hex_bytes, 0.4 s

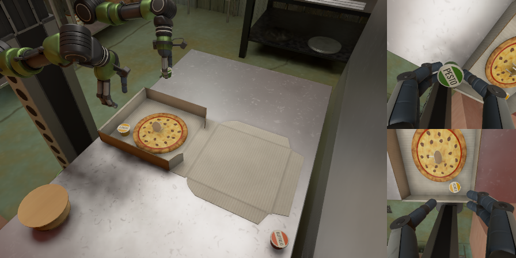R -248 531 663, 8 100 2, -38 4 -93, 57, tips 0 -37 145, 12 37 146, -12 37 147. L -108 585 890, 0 100 0, -1 0 -100, 34, tips 0 26 145, 12 -25 146, -12 -26 146. Base. Camera 710, 0 72 69, 100 0 0

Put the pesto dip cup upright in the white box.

8BB7FC938980A0C5528B080080080080080080080080080068AA108638028019F2D8D800800800800800800800800800800800800
